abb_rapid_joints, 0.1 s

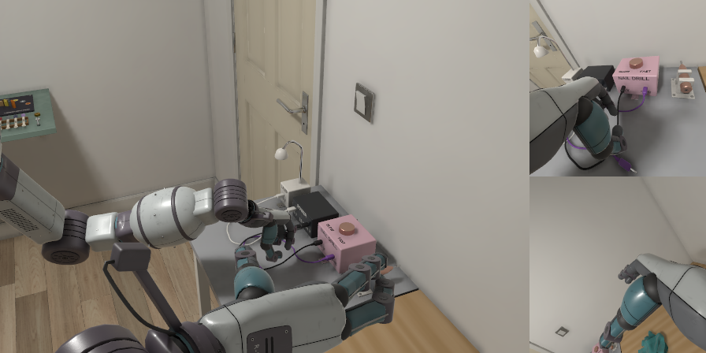R joints 33 68 3 121 -95 44 -101, 628 -307 612, 30 92 -26, 95 -31 2, 119, tips 21 -14 152, 30 130 154, 6 130 155. L joints 23 26 -6 103 1 -81 66, 693 390 60, 21 -17 -96, -61 -79 1, 12, tips 24 -35 133, 26 -81 135, 9 -54 92. Torso joints 550. Base. Camera 540 -753 994, 8 85 -51, 99 -10 -1
T_ROB_R: MoveAbsJ [32.9,67.9,3.3,121.4,-94.7,44.0,-100.8], vmax, fine, tool0;
T_ROB_R: g_MoveTo 119.0;
T_ROB_R: Set_thumb [21.3,-13.6,151.9];
T_ROB_R: Set_index [29.9,129.6,153.6];
T_ROB_R: Set_middle [5.8,130.2,154.5];
T_ROB_L: MoveAbsJ [22.5,25.5,-5.7,102.8,1.5,-80.8,66.2], vmax, fine, tool0;
T_ROB_L: g_MoveTo 12.1;
T_ROB_L: Set_thumb [24.1,-35.1,133.2];
T_ROB_L: Set_index [25.8,-81.1,135.0];
T_ROB_L: Set_middle [8.9,-54.1,92.3];
Set_torso [550.2];
Set_base [0.0,0.0,0.0];

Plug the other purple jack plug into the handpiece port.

T_ROB_R: MoveAbsJ [33.0,67.9,3.1,121.3,-94.8,44.0,-100.9], vmax, fine, tool0;
T_ROB_R: Set_thumb [21.2,-13.5,151.9];
T_ROB_L: MoveAbsJ [16.7,34.3,-3.8,105.3,21.1,-69.6,49.1], vmax, fine, tool0;
T_ROB_L: g_MoveTo 12.4;
T_ROB_L: Set_thumb [24.3,-35.2,133.1];
T_ROB_L: Set_index [25.7,-81.0,135.0];
T_ROB_L: Set_middle [8.9,-54.5,91.8];
Set_base [0.1,-0.1,0.0];
